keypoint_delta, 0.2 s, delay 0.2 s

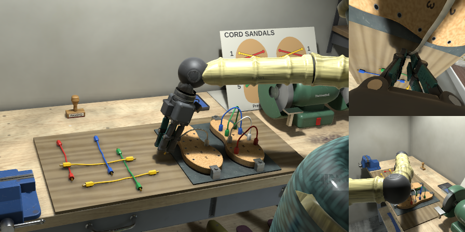R 35 740 1259, -26 96 -12, 39 -1 -92, 13. Camera 1652, 4 46 89, 100 -8 0

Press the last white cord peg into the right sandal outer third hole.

R472465486593508527582509550
